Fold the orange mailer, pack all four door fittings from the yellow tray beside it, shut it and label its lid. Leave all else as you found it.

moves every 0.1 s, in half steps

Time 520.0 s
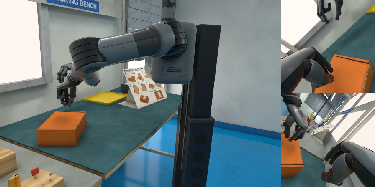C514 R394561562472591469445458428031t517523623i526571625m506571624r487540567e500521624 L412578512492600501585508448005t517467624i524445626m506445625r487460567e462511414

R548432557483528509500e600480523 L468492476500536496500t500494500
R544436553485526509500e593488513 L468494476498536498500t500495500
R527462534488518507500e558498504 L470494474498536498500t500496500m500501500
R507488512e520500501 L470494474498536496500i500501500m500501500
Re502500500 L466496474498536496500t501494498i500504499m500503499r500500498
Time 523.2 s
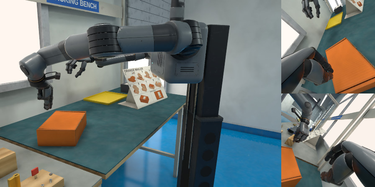C514 R406548562463585461441447439031t517523623i526571625m506571624r487540567e518518626 L400573483501600500518500402000t517460623i524448625m506450624r487459561e478500416

R502498498 B456498553
B451497559
B447497564
R504498500500498500500 L504496500 B444496570
B441496573
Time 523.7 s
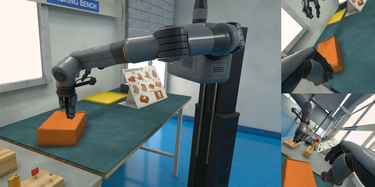C514 R422548536473585454457447427031t517523623i526571625m506571624r487540567e516518623 L434573457500600500540500408000t517460623i524448625m506450624r487459561e527500409

B437495576
B435495577
B435495579
B435495579
B434495580
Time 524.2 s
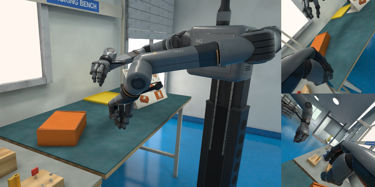C514 R456548504490585448483447417031t517523623i526571625m506571624r487540567e516518618 L493573434500600500568500426000t517460623i524448625m506450624r487459561e591500418

B435495579
L500500500 B437495576
L500500502 B440495573
B442496569
B446496564
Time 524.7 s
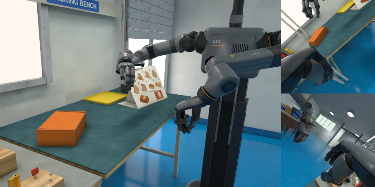C514 R493548488505585447509447416031t517523623i526571625m506571624r487540567e517518614 L549573431500600500586500449000t517460623i524448625m506450624r487459561e648500445

B451497559
B456497554
B461498546
R496502498 L496502498 B466498540
B473498532
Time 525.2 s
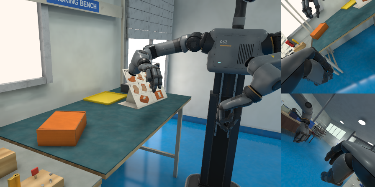C514 R520548484516585449525447419031t517523623i526571625m506571624r487540567e518518612 L586573439500600500595500468000t517460623i524448625m506450624r487459561e680500472

B479499525
R498502498 B486499515
R496502500500502500500 L496502498 B493499508
B496499500
B490499490
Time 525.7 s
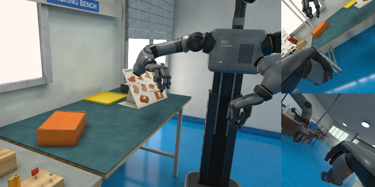C514 R527548485518585450529447420031t517523623i526571625m506571624r487540567e519517613 L595573444500600500596500473000t517460623i524448625m506450624r487459561e688500481

B480499477
L501494508 B469500462
R501494514 B460501446
R499496514 L497492512 B451503434
R499498508 B444504426
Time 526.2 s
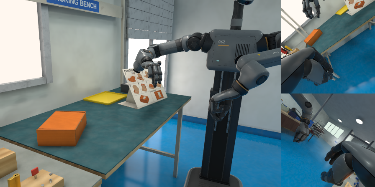C514 R519548518511585448518447417031t517523623i526571625m506571624r487540567e529517647 L582573468500600501592500460000t517460623i524448625m506450624r487459561e678500494

R500498504 B439505422
B436506420
L504498502 B434506419
B434506422
B435506425
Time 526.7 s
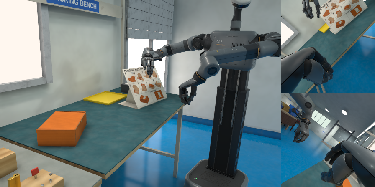C514 R517548590496585447493447416031t517523623i526571625m506571624r487540567e563518710 L562573524500600500576500436000t517460623i524448625m506450624r487459561e662500520

B440506430
B445505439
L502502494 B452504450
B461503460
R499500492 L501502492 B472503470
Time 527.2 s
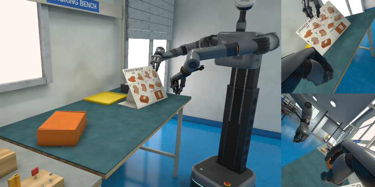C514 R531547646484584449474446420031t517523623i526571625m506571624r487540567e603518751 L560573571500600500559500420000t517460623i524448625m506450624r487459561e656500544

B482502483
R495504490 L495506492 B492502495
R495504490
hold
L500500498
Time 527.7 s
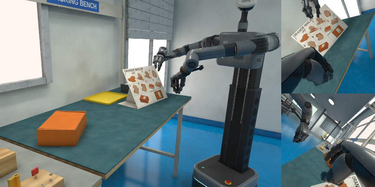C514 R534548651482585450472447420031t517523623i526571625m506571624r487540567e610518756 L561574576500600500557500418000t517460623i524448625m506450624r487459561e657500547

hold
hold
hold
hold
hold
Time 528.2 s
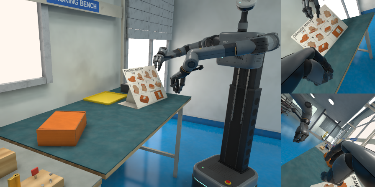C514 R534548652482585450472447420031t517523623i526571625m506571624r487540567e610517756 L561573577500600500557500418000t517460623i524448625m506450624r487459561e656500547

hold
R519506541496510500500 B500500500
R536514580492522501500
R543516597492526503500
R543514597492526503500
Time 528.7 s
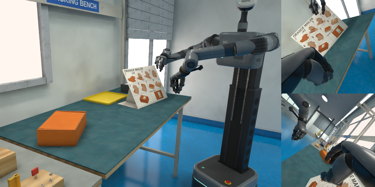C514 R539550663477583449464444426031t517523623i526571625m506571624r487540567e627521763 L561573577500600500557500418000t517460623i524448625m506450624r487459561e656501547

R541516593492526501500
R539516591492526501500
R537516594492526501500e625530485
R539516593492526501500
R541518595492526501500
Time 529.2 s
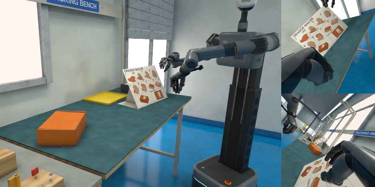C514 R550554692461578451446438443031t517523623i526571625m506571624r487540567e661528761 L561573577500600500557500418000t517460623i524448625m506450624r487459561e656500547

R541518595492526503500
R539516593492526503500
R535518592492526501500
R525524594490528501500
R513528595490530501500
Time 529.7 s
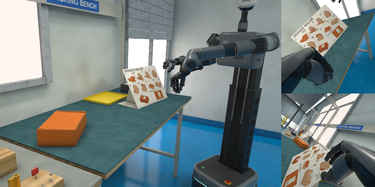C514 R560559719448574457435433464031t517523623i526571625m506571624r487540567e685532749 L561573577500600500557500418000t517460623i524448625m506450624r487459561e656500547

R488536587492530501500
R462544577492530501500
R436546559492528501500
R421546540494524500500
R414546526494520502500
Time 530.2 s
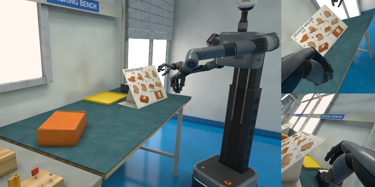C514 R550570737438570465430431485031t517523623i526571625m506571624r487540567e678544743 L561573577500600500557500418000t517460623i524448625m506450624r487459561e656500547

R411544519496520502500e424558481
R409542515496520500500e420552480
R407540515496518500500e416546478
R407540515496518500500
R413536514496518500500
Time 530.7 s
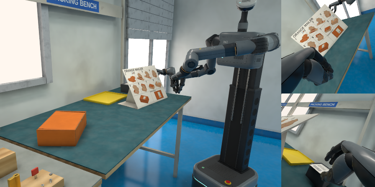C514 R523583743432568473429430503031t517523623i526571625m506571624r487540567e656558737 L561573577500600500557500418000t517460623i524448625m506450624r487459561e656500547

R446522508
R482506503
hold
hold
R500498498
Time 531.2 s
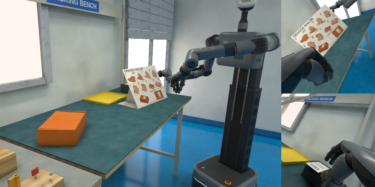C514 R516586744430567475429430507031t517523623i526571625m506571624r487540567e649560735 L561573577500600500557500418000t517460623i524448625m506450624r487459561e656500547

R498500498
R498500498
R498498498
hold
R500500500
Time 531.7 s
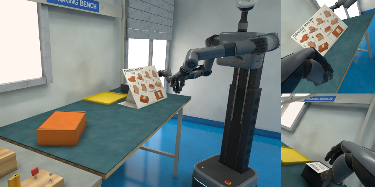C514 R516586744430567475429430507031t517523623i526571625m506571624r487540567e649560735 L561573577500600500557500418000t517460623i524448625m506450624r487459561e656500547

hold
hold
R490520495499502514500
R479540487498502528500
R470548480496502528500
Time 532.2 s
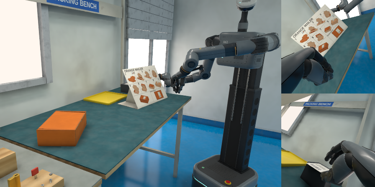C514 R513591742422557475439421508031t517523623i526571625m506571624r487540567e644565725 L561573577500600500557500418000t517460623i524448625m506450624r487459561e656500547

R464542479498502524500
R462528481499502514500
R463516485
R465506489
R469502488
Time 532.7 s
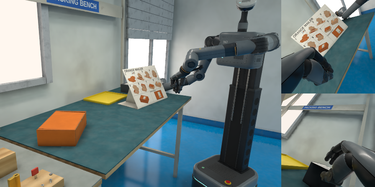C514 R502597738417550475447416510031t517523623i526571625m506571624r487540567e630567716 L561573577500600500557500418000t517460623i524448625m506450624r487459561e656500547

R471500488
R475500490
R484498495
hold
hold
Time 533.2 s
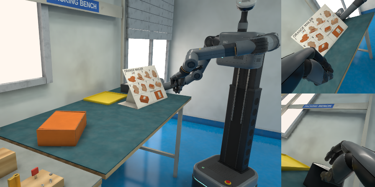C514 R498597736417550475446416510031t517523623i526571625m506571624r487540567e625566715 L561573577500600500557500418000t517460623i524448625m506450624r487459561e656500547

R502500500
hold
hold
R502500500
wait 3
Rt500505500i500495500m500495500
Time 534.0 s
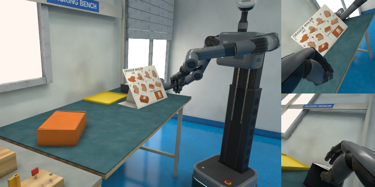C514 R498597736417550475446416510031t517523623i526571625m506571624r487540567e625566715 L561573577500600500557500418000t517460623i524448625m506450624r487459561e656500547

hold
Ri500495500m500495500
Rt500503500i500495500m500495500
Rt500503500i500495500m500495500
Rt500503500i500495500m500495500
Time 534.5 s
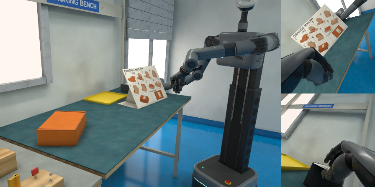C514 R498597736417550475446416510017t517529623i525563625m506563625r487540567e625566715 L561573577500600500557500418000t517460623i524448625m506450624r487459561e656500547

Rt500503500i500495500m500495500
Rt500504500i500495500m500495500
Rt500504500i499495500m500495500
Rt500504500i499494500m500495500
Rt500504500i499494500m500495500
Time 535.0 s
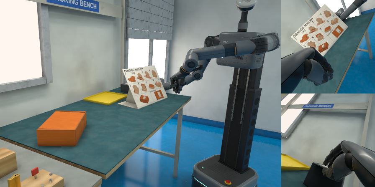C514 R498597736417550475446416510004t517534623i524555625m506555625r487540567e625566715 L561573577500600500557500418000t517460623i524448625m506450624r487459561e656500547

Rt500502500m500499499
Rt500504498i500498498m500497498
R500502500t501508497i500497498m500495497r500500497
Rt501512496i500495498m500493497
Rt501510497i500495498r500500497
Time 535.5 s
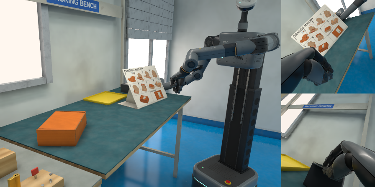C514 R498597736417550475446416510000t517538622i524552624m506555625r487540564e625566715 L561573577500600500557500418000t517460623i524448625m506450624r487459561e656500547

Rm500492496r500500497
Rr500500497
Rr500500497
Rr500500497
hold
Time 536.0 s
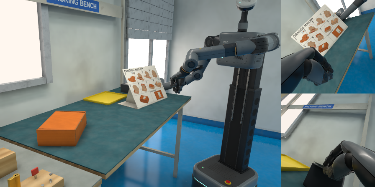C514 R498597736417550475447416510000t517538622i524552624m506554625r487540560e625566715 L561573577500600500557500418000t517460623i524448625m506450624r487459561e656500547

R502496500r500501498
R502482502
R502472502
R502468502t501509497i500494498m500496498r500501499
R504464504
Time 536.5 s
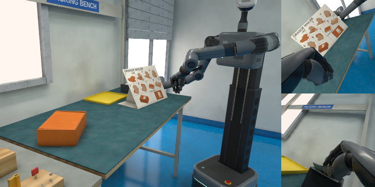C514 R498592736417550475446416510000t517540622i524551624m506550623r487542558e627567716 L561573577500600500557500418000t517460623i524448625m506450624r487459561e656500547

R505458510
R509456517
R516456525
R524456530
R529456534
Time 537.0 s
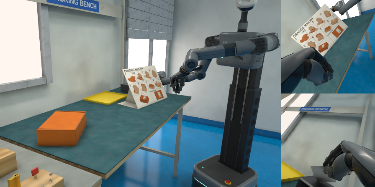C514 R502580742417551476446416510000t517540622i524551624m506550623r487542557e634565723 L561573577500600500557500418000t517460623i524448625m506450624r487459561e656500547

R535460538
R543462541e538490527
R549464543
R555470544
R545478535
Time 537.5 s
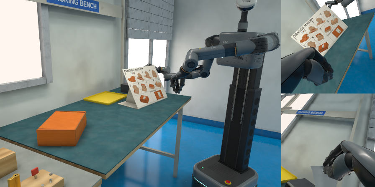C514 R514570753417551476446416510000t517540622i524551624m506550623r487542557e646562731 L561573577500600500557500418000t517460623i524448625m506450624r487459561e656500547

R521490516
hold
hold
hold
Rm500498500r500501499
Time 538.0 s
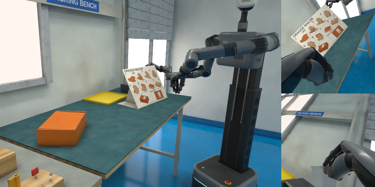C514 R517568755417550476446416510000t517540622i524551624m506550623r487542557e648561733 L561573577500600500557500418000t517460623i524448625m506450624r487459561e656500547

R504492498498498500500
R507456489498492498500
R513418479496486496500
R516400471496484496500
R516398471496484496500
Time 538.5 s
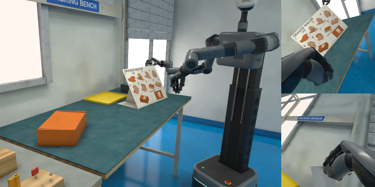C514 R519553751421551467444418507000t517539622i524551624m506551624r486543556e653554742 L561573577500600500557500418000t517460623i524448625m506450624r487459561e656500547

R516398471494484496500
R514398471494482496500e510442553
R514398471494482496500e505440548
R514400469494482496500e503434546
R513404461494480496500
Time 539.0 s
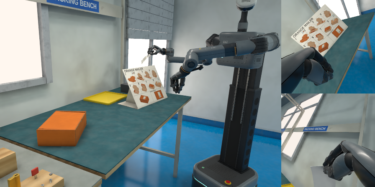C514 R523525743429552452440420502000t517539622i524551624m506551624r486543556e656536758 L561573577500600500557500418000t517460623i524448625m506450624r487459561e656500547

R512410449494478496500
R511420435494476496500
R508436421492472495500
R505458409489470493500
R503476402490470495500
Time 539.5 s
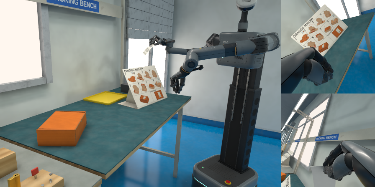C514 R527505722446551433436423492000t517539622i524551624m506551624r486543556e651522765 L561573577500600500557500418000t517460623i524448625m506450624r487459561e656500547

R499496400492470495500
R497510398492470495500t502509497i499494497m500497498
R497520398492472495500
R495524398492474495500
R495526398491474493500
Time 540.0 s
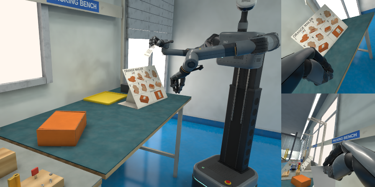C514 R526508693470547417436425481000t517540622i524551624m506551623r486543556e636523764 L561573577500600500557500418000t517460623i524448625m506450624r487459561e656500547

R497526398491472493500
R497524398492472495500e432526471
R495524398492474495500
R495526398492474495500
R495524406494476494500
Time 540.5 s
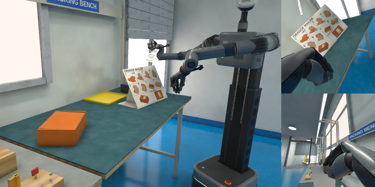C514 R526515664496540409438427470000t517540622i524551624m506551623r486543556e617529755 L561573577500600500557500418000t517460623i524448625m506450624r487459561e656500547

R498514442496486496500
R501504482
R502500502500500500500
hold
hold
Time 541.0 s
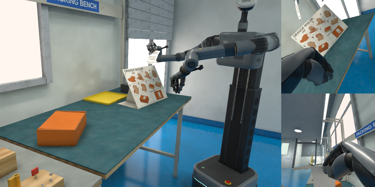C514 R526517657503539408439428467000t517540622i524551624m506551623r486543556e612530752 L561573577500600500557500418000t517460623i524448625m506450624r487459561e656500547

hold
hold
R500500498
R500500500
hold
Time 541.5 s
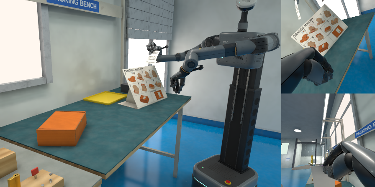C514 R526517657503539408439428468000t517540622i524551624m506551623r486543556e612531752 L561573577500600500557500418000t517460623i524448625m506450624r487459561e656500547

hold
hold
B502500502
R500498500 B508500507
B517500516
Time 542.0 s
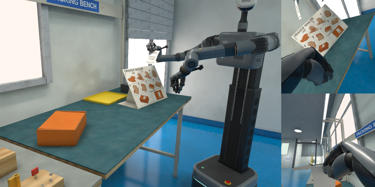C514 R525517655504539408439427467000t517540622i524551624m506551623r486543556e610531751 L561573576500600500557500418000t517460623i524448625m506450624r487459561e656500546

B526501524
R493504488 B534501532
L497504490 B542501538
L500502494 B548502543
B554502549
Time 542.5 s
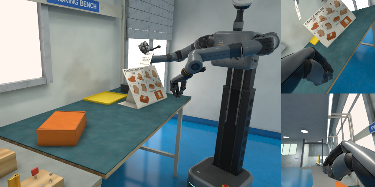C514 R511517621515539409444428460000t517540622i524551624m506551623r486543556e583530727 L557573547500600500567500426000t517460623i524448625m506450624r487459561e655500530

B559503552
R500502494 B562503555
L502502496 B565504558
B566504558
B566504558
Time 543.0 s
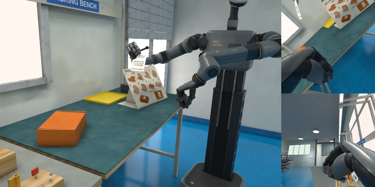C514 R497517559535539415454428448000t517540622i524551624m506551623r486543556e545531679 L558573497500600500582500443000t517460623i524448625m506450624r487459561e659500503

B564504556
B561503554
B558503550
B553503547
B547502542
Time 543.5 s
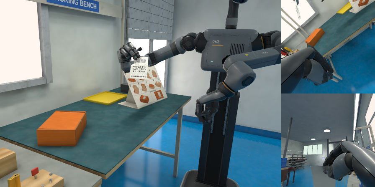C514 R497517499552539424466428440000t517540622i524551624m506551623r486543556e519531627 L570574451500600501592500461000t517460623i524448625m506450624r487459561e667500478

B541502535
R502496506 L500496504 B533501528
R501496508 B525501522
L498496506 B516501513
R499496510 B507501506
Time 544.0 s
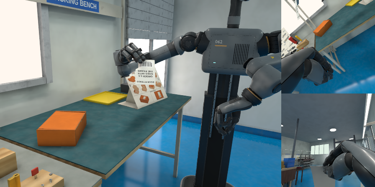C514 R502517471559539429472428437000t517540622i524551624m506551623r486543556e511530599 L579574430500600501595500470000t517460623i524448625m506450624r487459561e672501466

B504501498
B508500490
B515500481
L498504494 B522500471
R495506490 L493506492 B528500462
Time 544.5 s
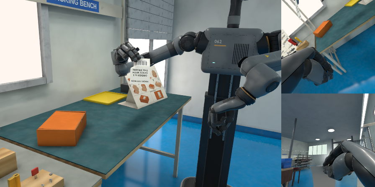C514 R496516471556539427469427438000t517540622i524551624m506551623r486543556e510530599 L571573427500600500594500466000t517460623i524448625m506450624r487459561e665500458

R496504496 B535499451
L496500502 B540498442
R496500504 B545497435
B550497431
B554496427
